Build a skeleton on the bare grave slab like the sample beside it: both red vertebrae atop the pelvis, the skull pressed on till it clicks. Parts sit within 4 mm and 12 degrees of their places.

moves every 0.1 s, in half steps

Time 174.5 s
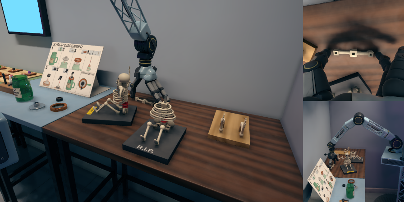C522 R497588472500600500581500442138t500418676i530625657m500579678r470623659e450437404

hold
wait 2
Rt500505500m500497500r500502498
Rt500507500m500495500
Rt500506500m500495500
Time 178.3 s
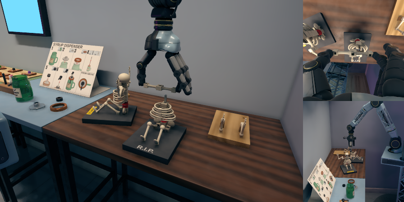C522 R512546403500600500590500457117t500427676i530595676m500567678r470607671e448394352

hold
hold
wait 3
R515502494
R529504487502500499500
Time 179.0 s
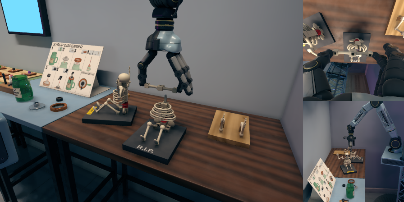C522 R514546402500600500590500457117t500427676i530595676m500567678r470607671e448394352

R531508486
R520512490502500499500
R509514496
R504514499
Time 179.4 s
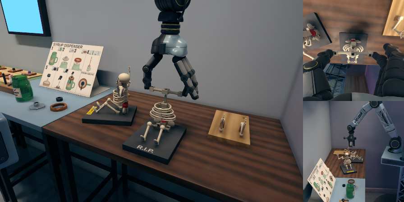C522 R518548400500600501590501457117t500427676i530595676m500567678r470607671e452395353

R502512499
R500512500
hold
hold
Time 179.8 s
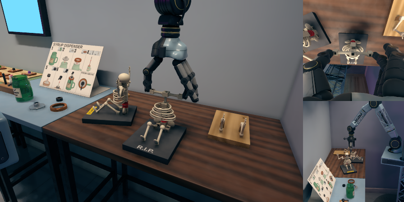C522 R518550400500600501590500457117t500427676i530595676m500567678r470607671e453396354

hold
R500512500
R500526500
R500530500e518512508
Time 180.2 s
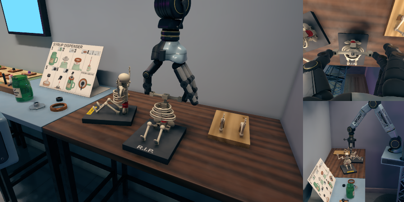C522 R518554400500600501590500457117t500427676i530595676m500567678r470607671e454397355

R500524500
R497516499
R500512500
R500506500
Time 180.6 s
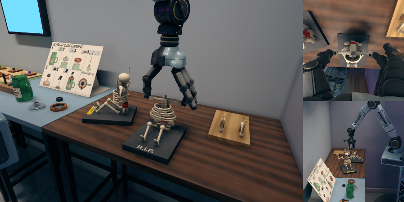C522 R518557400500600501590500457117t500427676i530595676m500567678r470607671e456399356

hold
hold
R500500500
Rt500521501m500469499r500501500
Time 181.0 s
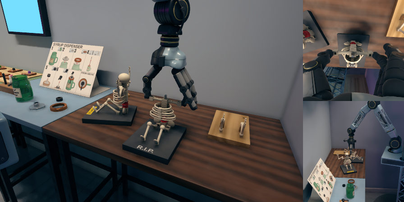C522 R518557400500600501590500457117t500427676i530595676m500567678r470607671e457399356

Rt500507501m500489501
Rt500499500m500500501
Rm500501500r500501500
Rt500499500r500498502
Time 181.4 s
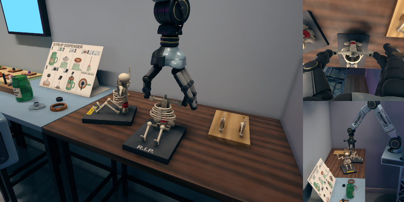C522 R518557400500600501590500457121t500425676i530595676m500570678r470607670e457399356

Rt500499500
Rt500497500m500502500r500499501
Rt500495500i500510495m500506500r500506496
Rt500494500i500517491m500508500r500507495
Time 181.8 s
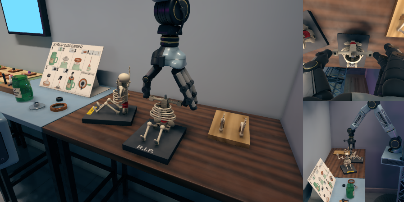C522 R518557400500600501590500457129t500421676i530599674m500573678r470608670e457399356

Rt500497500i500517491m500505500r500512491
R500498500t500500501i500516489r500508494
R500486500t500502500i500514489r500510492
R504474499i500511491r500509492
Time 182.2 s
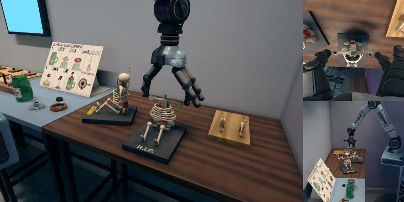C522 R518555400500600501590500457133t500420676i530619662m500577678r470619662e456399356

R523462498t500502500i500508494
R547460499i500504497
R584476500
R609500498
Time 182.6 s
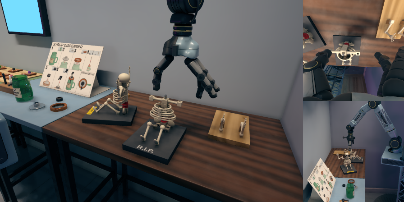C522 R530549400500600501590500457132t500421676i530625657m500577678r470624657e458399354

R623520497
R623528497
R621528498499498498500
R623528497
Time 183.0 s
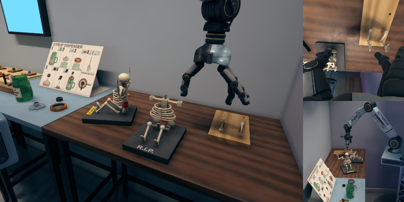C522 R556555399499600500591501458132t500421676i530625657m500577678r470624657e474410358

R624528499
R623530497
R617534497
R606540497
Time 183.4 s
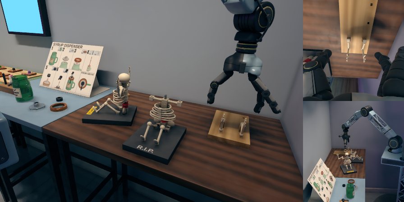C522 R581562398499600500591501458132t500421676i530625657m500577678r470624657e491425361

R581546498
R553550499
R524540501
R509528501
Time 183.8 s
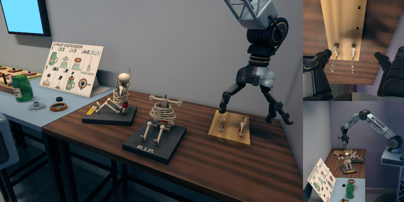C522 R591571398499600500591501458132t500421676i530625657m500577678r470624657e501437362

R500514500
hold
hold
hold
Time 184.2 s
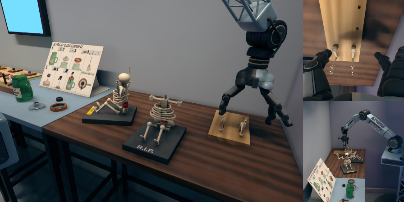C522 R591572398500600500591500458132t500421676i530625657m500577678r470624657e501438362

hold
Rt500501500m500498500
Rt500505500m500495500
Rt500508500m500492500
Rt500511500m500490500
Rt500509500m500489500
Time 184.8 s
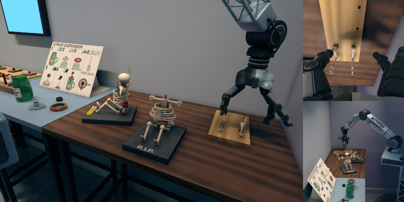C522 R591572398500600500591500458121t500426676i530625657m500571678r470624657e501438362

Rt500507500m500488500
Rt500506500m500488500
Rt500506500m500488500
Rt500507500m500488500
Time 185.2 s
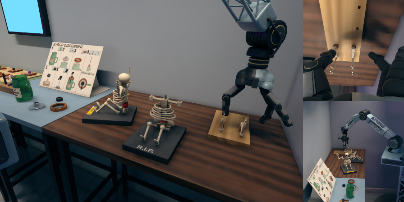C522 R591572398500600500591500458099t500434676i530625657m500557678r470624657e501438362

Rt500508500m500488500
Rt500509500m500488500
Rt500509500m500488500
Rt500509500m500488500
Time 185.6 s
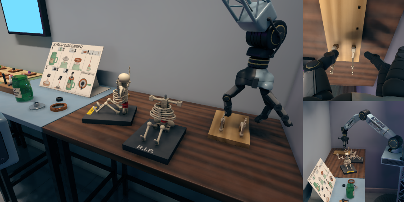C522 R591572398500600500591500458078t500442676i530625657m500543678r470624657e501438362

Rt500509500m500488500
Rt500510500m500488500
Rt500511500m500494500
Rt500512500m500495500
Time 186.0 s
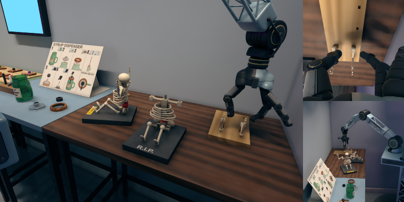C522 R591572398500600500591500458051t500454676i530625657m500528678r470624657e501438362

Rt500512500m500496500
Rt500512500
Rt500513500m500498500
Rt500505499i500499501m500491498r500499501
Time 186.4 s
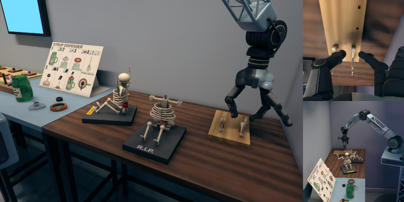C522 R591572398500600500591500458034t500467676i530625657m500525678r470624657e501438362

Rt500501500i500500499m500499500r500501500
R500502500t500502500m500501500
R500514500t500503500
R500526500i500505496
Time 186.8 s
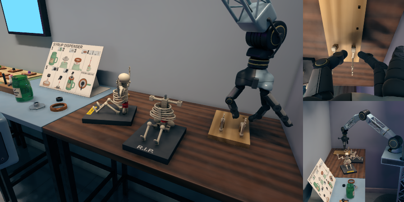C522 R591573398500600500591500458030t500471676i530620661m500524678r470625656e501439362

R500532500i500505496
R500528500
R499520498t500501500
R500514500
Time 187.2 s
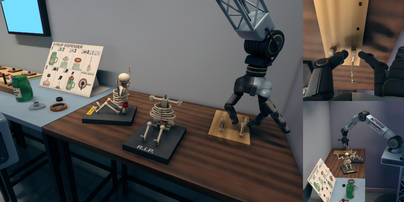C522 R591579398500600500591500458029t500472676i530625657m500525678r470625657e503442363

R500506500
hold
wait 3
Rt500504500m500497500
Rt500505500m500496500
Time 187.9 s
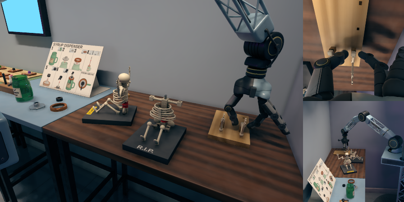C522 R591580398500600500591500458028t500473676i530625657m500524678r470625657e503442363

Rt500505500m500496500
Rt500505500m500496500
Rt500505500m500496500
Rt500505500m500496500
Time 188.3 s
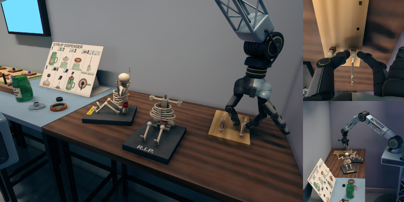C522 R591580398500600500591500458017t500479676i530625657m500519678r470625657e503442363

Rt500505500m500496500
Rt500505500m500496500
Rt500503499i500499501m500495498r500499501
Rt500511495i500496503m500482492r500495504
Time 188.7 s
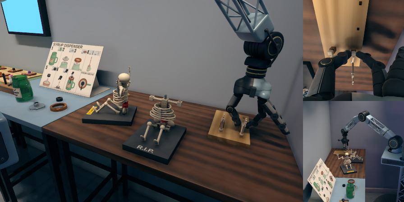C522 R591579398500600500591500458012t500482676i530625657m500517678r470625657e503442363

Rt500519491i500493506m500471485r500493506
Rt500521489i500493506m500468483r500493506
R500494500t500521490i500492506m500467483r500492506
R500482500i500492506r500492506
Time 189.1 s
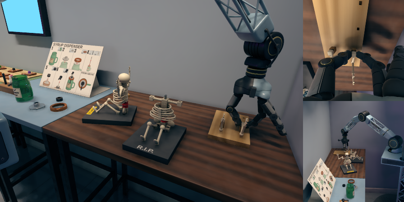C522 R591579398500600500591500458008t500484675i530618663m500516677r470617663e503442363

R498464501500498500500i500492506r500492506
R496446500498492501500i500492505r500492505
R484432498498480501500i500492505r500492505
R467422498498464501500i500492505r500492505
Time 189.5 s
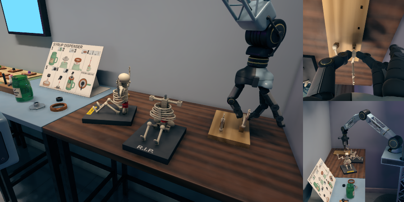C522 R590569398500600500593500464008t500484675i530607670m500516677r470607670e500436361

R443424497498448501500i500492505r500492504
R419438497496436501500
R408456495496428501500
R404470497496424501500r500495502e454434460
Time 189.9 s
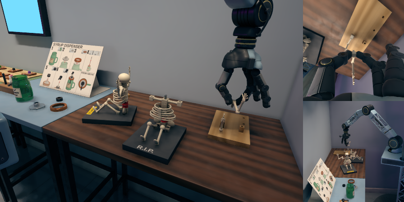C522 R575556397501600498600499507008t500484675i530600675m500516677r470599674e489420355

R403476495496422501500
R402476495496422501500
R399476494496422500500
R395476494496422500500
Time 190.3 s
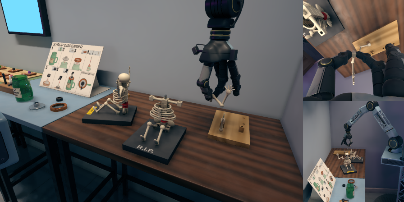C522 R554551396503600497580500560008t500484675i530599675m500516677r470596676e479407347

R396478493498432501500
R405480494498446501500
R422488494498462501500
R443496497498476501500
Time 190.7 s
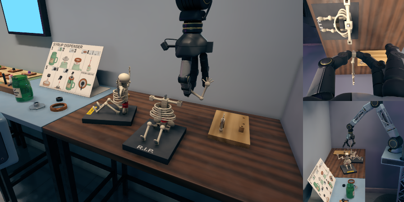C522 R536547395505600497550500586008t500484675i530599675m500516677r470595676e468398340

R465502499499488503500
R482504498499494503500
R493504498
hold
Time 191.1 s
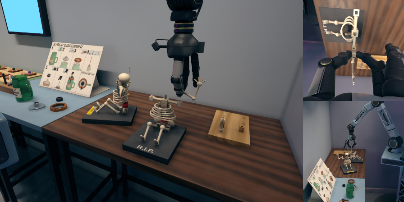C522 R529547395504600497542501591008t500484675i530599675m500516677r470595676e466397340

hold
R500500500
hold
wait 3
R499510498507500495500
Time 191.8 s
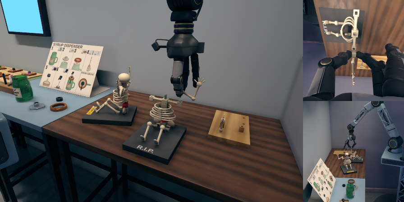C522 R529548395504600497542501591008t500484675i530599675m500516677r470595676e466397340

R501518497512500493500
R500520496
R501518497504500499500
R499518503
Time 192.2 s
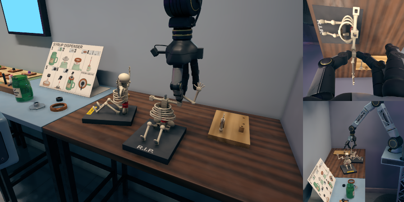C522 R529552395507600502543495590008t500484675i530599675m500516677r470595676e467397339

R498514501
hold
hold
R500500500
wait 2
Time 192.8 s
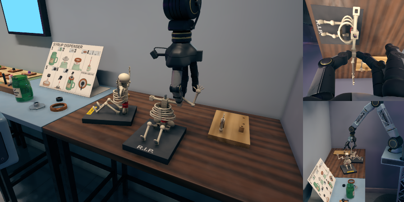C522 R529553395507600503542495590008t500484675i530599675m500516677r470595676e468398339

R500506500
R500510500
R500510500
hold
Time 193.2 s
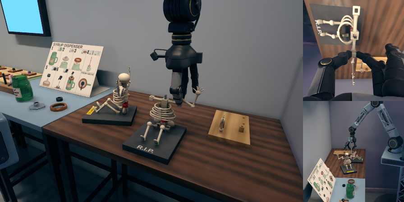C522 R529555395507600503542495590008t500484675i530599675m500516677r470595676e469398340

hold
hold
Rt500510496m500482493
Rt500501500m500499500
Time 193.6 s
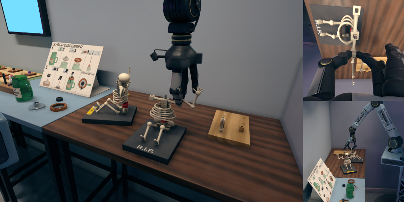C522 R529555395507600503542495590008t500484675i530599675m500516677r470595676e469398340

Rt500499500m500501500
hold
Rt500499499m500500499
Rm500500499
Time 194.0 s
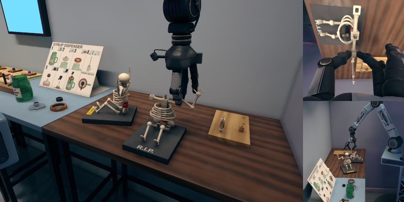C522 R529555395507600503542495590013t500482675i530599675m500518678r470595676e469398340

Rt500496499m500503499
Rt500496500
Rm500502500
Rt500497501i500511493m500501501r500513493
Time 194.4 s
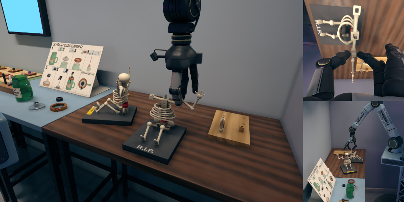C522 R529555395507600503542495590019t500479675i530599675m500521677r470595676e469398340

R500492500i500514491r500517491
R500478500500498500500t500498501i500515490r500517490
R504458500500490500500i500515489r500516489
R511434502500478500500i500512490r500513490
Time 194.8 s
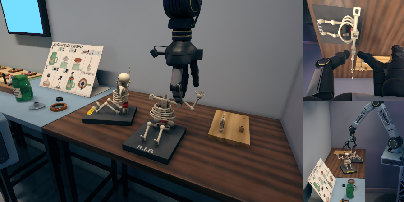C522 R530551395507600503540495592021t500477676i530615665m500521678r470614666e467397338

R531426507498466501500t500499500i500509493r500510492
R554436511499454503500i500505496r500506495
R576462520497442503500
R595492523497430503500
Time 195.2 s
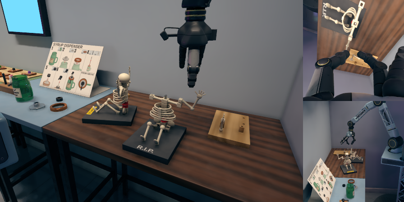C522 R540538397505600504508496600022t500476676i530625657m500521678r470624658e470397332

R600516525496422501500
R597536522496420501500
R590550521496418501500
R585562520497418499500
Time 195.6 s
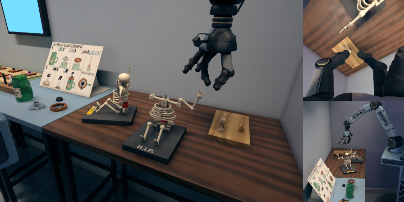C522 R560544402500600503452498588022t500476676i530624657m500521678r470624657e490411332

R576576520497422499500
R565588518497428497500
R546592514499442496500
R527582509499460498500e548562503
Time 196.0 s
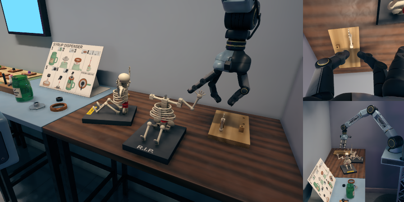C522 R573562405499600501415499552022t500476676i530624657m500521678r470624657e507429334

R511562502499476498500
R503542501
R499522503501496497500
hold
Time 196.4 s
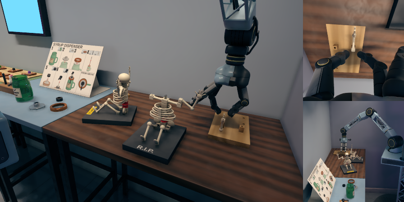C522 R575572406500600500409500542022t500476676i530624657m500521678r470624657e512436334

R499500498
hold
hold
hold
